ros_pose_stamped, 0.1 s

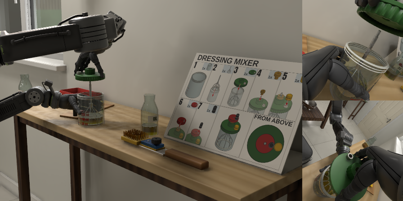R 532 -52 180, 1 0 -100, -34 94 0, 81, tips 13 -17 101, 18 93 103, 4 93 104, -10 90 103, -24 86 87. L 536 -46 57, 21 -91 -37, -98 -17 -12, 81, tips 13 12 103, 18 -93 102, 3 -88 105, -10 -87 102, -23 -82 88. Base. Camera -256 -1255 394, 65 73 -21, 74 -67 1
right_pose: {position: {x: 0.5316, y: -0.0525, z: 0.1803}, orientation: {x: -0.175, y: 0.985, z: 0.000, w: 0.003}}
right_gripper: {position: 0.0806}
right_thumb: {thumb_x: 0.0127, thumb_y: -0.0173, thumb_z: 0.1005}
right_index: {index_x: 0.0182, index_y: 0.0928, index_z: 0.1026}
right_middle: {middle_x: 0.0035, middle_y: 0.0930, middle_z: 0.1037}
right_ring: {ring_x: -0.0100, ring_y: 0.0899, ring_z: 0.1026}
right_little: {little_x: -0.0238, little_y: 0.0862, little_z: 0.0867}
left_pose: {position: {x: 0.5357, y: -0.0465, z: 0.0570}, orientation: {x: 0.612, y: -0.556, z: 0.462, w: 0.322}}
left_gripper: {position: 0.0806}
left_thumb: {thumb_x: 0.0132, thumb_y: 0.0121, thumb_z: 0.1027}
left_index: {index_x: 0.0177, index_y: -0.0925, index_z: 0.1020}
left_middle: {middle_x: 0.0035, middle_y: -0.0884, middle_z: 0.1053}
left_ring: {ring_x: -0.0101, ring_y: -0.0866, ring_z: 0.1025}
left_little: {little_x: -0.0231, little_y: -0.0824, little_z: 0.0882}
base: {forward: 0.0000, left: 0.0000, turn_left: 0.000}

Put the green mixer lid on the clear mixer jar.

right_pose: {position: {x: 0.5318, y: -0.0529, z: 0.1804}, orientation: {x: -0.174, y: 0.985, z: 0.000, w: 0.003}}
right_thumb: {thumb_x: 0.0087, thumb_y: -0.0004, thumb_z: 0.1039}
right_index: {index_x: 0.0168, index_y: 0.0755, index_z: 0.1072}
right_middle: {middle_x: 0.0046, middle_y: 0.0826, middle_z: 0.1052}
right_ring: {ring_x: -0.0090, ring_y: 0.0786, ring_z: 0.1051}
left_pose: {position: {x: 0.5357, y: -0.0474, z: 0.0551}, orientation: {x: 0.612, y: -0.557, z: 0.460, w: 0.321}}
left_gripper: {position: 0.0747}
left_thumb: {thumb_x: 0.0105, thumb_y: -0.0289, thumb_z: 0.1057}
left_index: {index_x: 0.0171, index_y: -0.0730, index_z: 0.1071}
left_middle: {middle_x: 0.0040, middle_y: -0.0683, middle_z: 0.1049}
left_ring: {ring_x: -0.0097, ring_y: -0.0806, ring_z: 0.1035}
left_little: {little_x: -0.0232, little_y: -0.0822, little_z: 0.0883}
base: {forward: 0.0002, left: 0.0000, turn_left: -0.001}
